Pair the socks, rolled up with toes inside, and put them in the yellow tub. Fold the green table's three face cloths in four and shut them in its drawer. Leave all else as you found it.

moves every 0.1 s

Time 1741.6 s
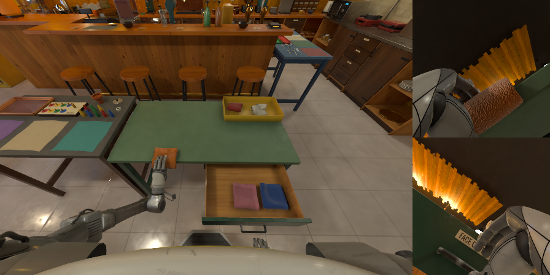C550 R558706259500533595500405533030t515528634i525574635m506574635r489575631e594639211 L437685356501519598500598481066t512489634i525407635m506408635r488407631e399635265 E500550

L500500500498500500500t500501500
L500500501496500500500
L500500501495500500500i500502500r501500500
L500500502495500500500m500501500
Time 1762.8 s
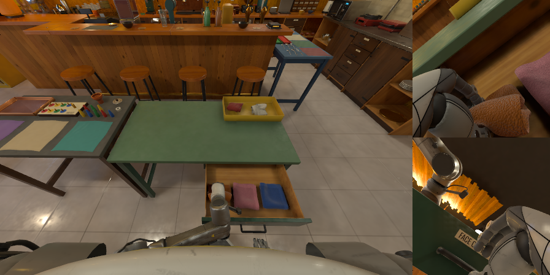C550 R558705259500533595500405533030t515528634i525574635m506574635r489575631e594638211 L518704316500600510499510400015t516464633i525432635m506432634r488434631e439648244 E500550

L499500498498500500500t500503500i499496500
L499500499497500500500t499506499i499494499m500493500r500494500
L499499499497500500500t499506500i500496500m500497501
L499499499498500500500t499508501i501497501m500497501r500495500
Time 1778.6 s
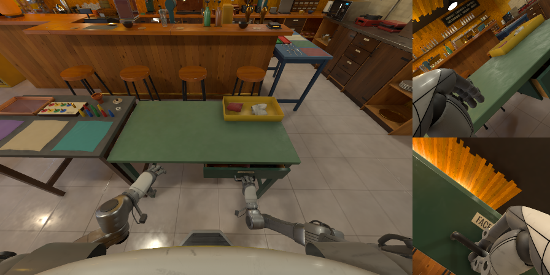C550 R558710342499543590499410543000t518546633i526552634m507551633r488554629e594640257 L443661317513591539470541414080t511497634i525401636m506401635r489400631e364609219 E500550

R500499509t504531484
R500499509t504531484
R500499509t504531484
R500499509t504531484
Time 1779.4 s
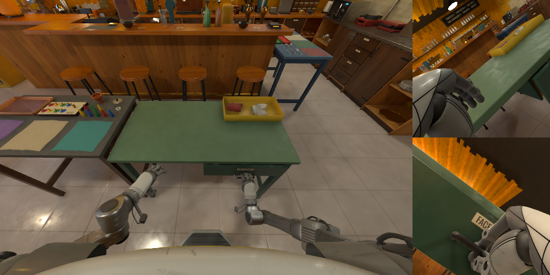C550 R558710346499543590499410543000t518546633i526552634m507551633r488554629e592640260 L443661317513591539470541414080t511497634i525401636m506401635r489400631e364609219 E500550

R500499509t504531484
R500499510t504531484
R500499510t504531484
R500499509t504531484
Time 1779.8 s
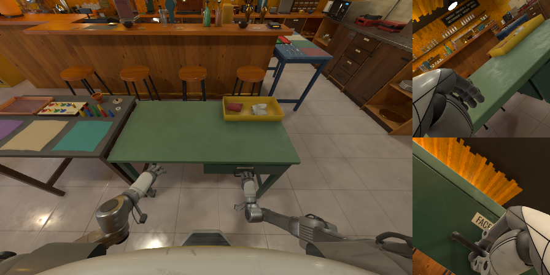C550 R558710349499543590499410543000t518546633i526552634m507552633r488554629e591640261 L443661317513591539470541414080t511497634i525401636m506401635r489400631e364609219 E500550

R500499509t504531484
R500499509t504531484
R500499509t504531484
R500499509t504531484
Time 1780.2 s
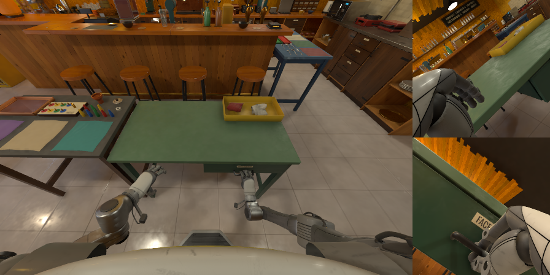C550 R558710351499543590499410543000t518546633i526553634m507552633r488554629e590640263 L443661317513591539470541414080t511497634i525401636m506401635r489400631e364609219 E500550

R500499509t504531484
R500499509t504530484
R500499509t504531484
R500499509t504531484
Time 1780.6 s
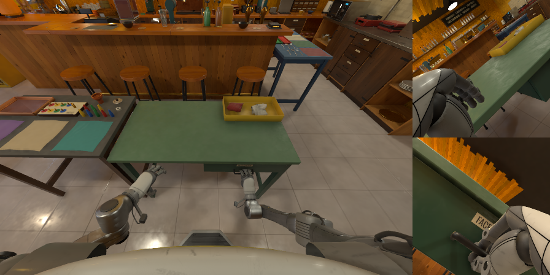C550 R558710353499543590499410543000t518546633i526552634m507551633r488554629e589640265 L443661317513591539470541414080t511497634i525401636m506401635r489400631e364609219 E500550

R500499512t504531484
R500500500500500500500t504531484
Rt504532484
Rt504531484
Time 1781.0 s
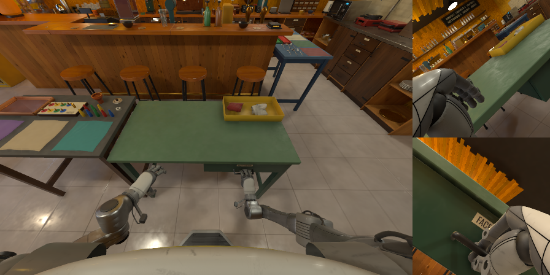C550 R558710352499543590498410543000t518547633i526553635m507551633r488554629e589640264 L443661316513591538470541414080t511497634i525401636m506401635r489400631e364609219 E500550

Rt504530484m499494497
Rt503530484
Rt503530484
Rt503527486i494485492
R500499501500501500500t501513495i497493497m500498499
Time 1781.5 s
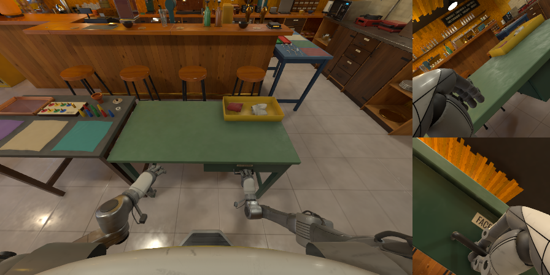C550 R558710353499543590498410543000t518547633i527552634m506550633r488554629e589640264 L443661316513591539470541414080t511497634i525401636m506401635r489400631e364609219 E500550

R500498500t500499500i499500500m500501500
R500498499i500501500r500501500
R501498498
Rt500500499i500503500m500504501r500503501
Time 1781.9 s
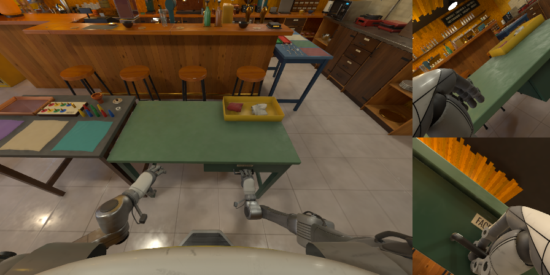C550 R558709352499543590499410543000t518545633i527555635m506552633r488555629e590640263 L443661316513591538470541414080t511497634i525401636m506401635r489400631e364609219 E500550

R500499497t500498500i500503500m500505501r500504502
R500499497t499494501i499506500m501509502r500508502
R501499497t498491501i499509501m501510502r500510501
R501498498t498489501i499511501m500512501r500511500
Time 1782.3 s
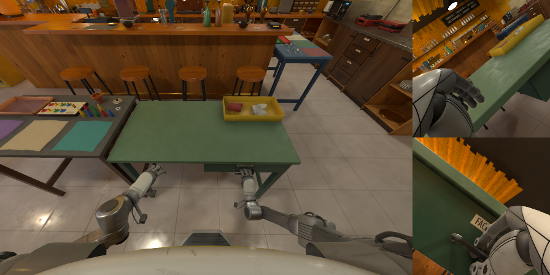C550 R558709351499543590499410543009t516538634i526563635m507562635r488564631e590640263 L443661316513591539470541414080t511497634i525401636m506401635r489400631e364609219 E500550

Rt499495501i499506501m500505501r500504500
R500498497t500498500i499502500m500502500r500502500
R501498494i499502500
R501497490t499496500i500505500m500504500r500505500
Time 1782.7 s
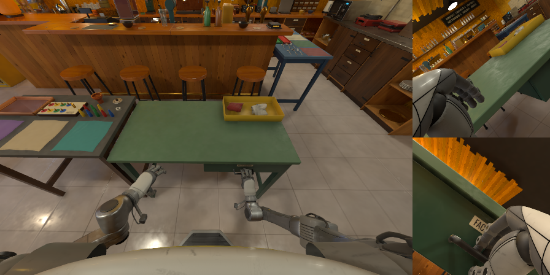C550 R558709350500543590499410543016t516534634i525567635m507566635r488568631e592639262 L443661316513591538470541414080t511497634i525401636m506401635r489400631e364609219 E500550

R500495486t500499500i500501500m500501500r500501500
R500493482t499496500i500503500m500503500r500504500
R501491479t500499500i500499500m500501500r500501500
R501490478499500500500t499496500i500504500m500504500r500504500
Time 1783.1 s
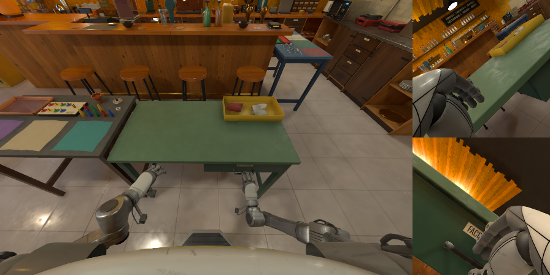C550 R558706342500543590499410543023t515530634i525569635m507570635r488572631e597638257 L443661316513591539470541414080t511497634i525401636m506401635r489400631e364609219 E500550

R501490478497500501500t500499500i500501500m500501500r500501500
R500489478496500501500t499496500i500504500m500504500r500504500
R501489479496500500500t500499500i500501500m500501500r500501500
R501489479496500500500t499496500i500504500m500504500r500503500
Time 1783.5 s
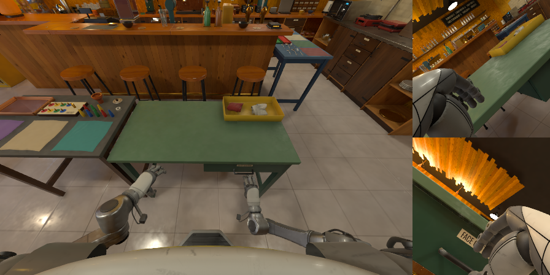C550 R559702334500549587499413549029t515527634i525573635m507573635r488575631e606636249 L443661316513591539470541414080t511497634i525401636m506401635r489400631e364609219 E500550

R502488480496500500500t500499500i500501500m500501500r501500500
R502488479495500501500t499496500i500503500m500503500r500503500
R502487480495500501500t500499500i500501500m500501500r500501500
R502487480496500500500t499496500i500504500m500504500r500504500
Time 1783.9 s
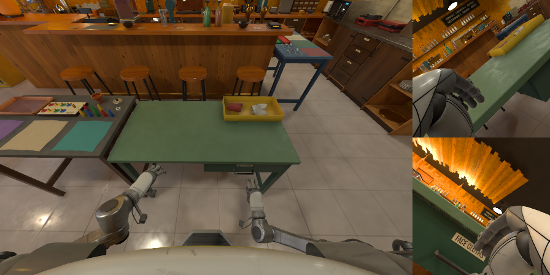C550 R559697325500555583500417555035t514525634i525575635m507576635r489577631e613632242 L443661316513591539470541414080t511497634i525401636m506401635r489400631e364609219 E500550

R502487480496500500500t500499500i500501500m500501500r500501500
R503486481496500500500t499497500i500503500m500503500r500504500
R503486481495500500500t500499500i500501500m500501500r500501500
R503487483496500500500t499496500i500504500m500504500r500504500
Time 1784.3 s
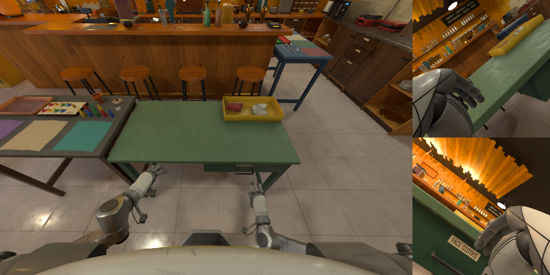C550 R560692317500561579500421561040t514522634i525578635m507578635r489580631e620627236 L443661317513591539470541414080t511497634i525401636m506401635r489400631e364609219 E500550

R502489485497500501500t500499500i500501500m500501500r500500501
R502490489498500500500t500497500i500503500m500503500r500503500
R501492491498500500500t499494500i500505500m500505500r500506500
Rt499491500i500509500m500509500r500509500
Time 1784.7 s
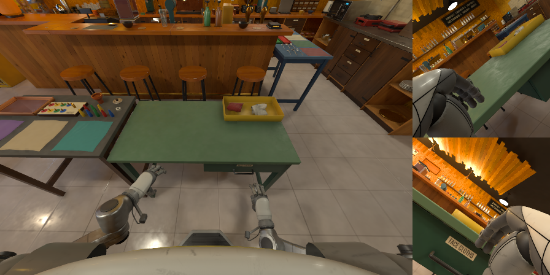C550 R561689313500564577500423564050t513517634i525583635m507583635r489585631e624624232 L443661317513591539470541414080t511497634i525401636m506401635r489400631e364609219 E500550

R501498498t498490500i500510500m500510500r500510500
Rt499492500i500509500m500509500r500508500
Rt499496500i500505500m500505500r500504500
hold
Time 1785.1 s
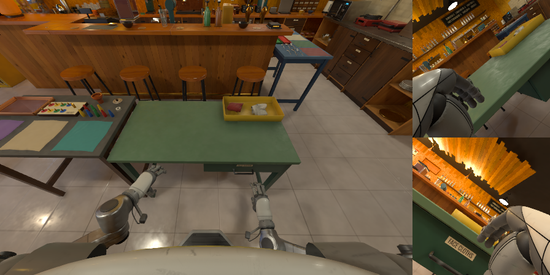C550 R561688313500564577500423564069t512508634i525593636m507593635r489594632e624623232 L443661317513591539470541414080t511497634i525401636m506401635r489400631e364609219 E500550

hold
hold
hold
hold
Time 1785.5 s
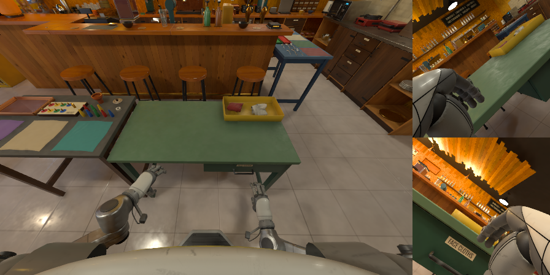C550 R561688313500564577500423564069t512508634i525593636m507593635r489594632e624623232 L443661317513591539470541414080t511497634i525401636m506401635r489400631e364609219 E500550

hold
hold
hold
hold
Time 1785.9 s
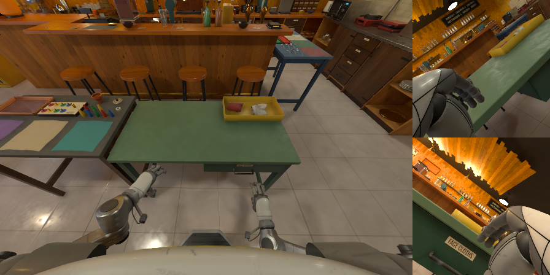C550 R561688313500564577500423564069t512508634i525593636m507593635r489594632e624623232 L443661317513591539470541414080t511497634i525401636m506401635r489400631e364609219 E500550

done
